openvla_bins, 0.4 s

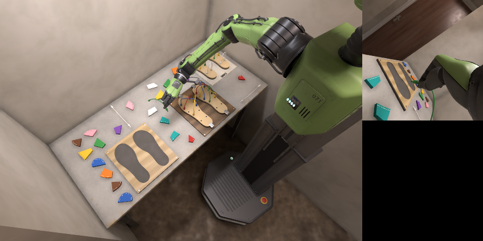R -77 -74 1121, -52 70 49, -21 45 -87, 0, tips 15 40 125, 16 53 126, 6 44 67, -10 41 60. Base. Camera 1105, 1 -49 -87

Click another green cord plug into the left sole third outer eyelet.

155 122 130 150 76 119 0 128 128 128 128 128 128 128 128 128 128 128 128 128 128 128
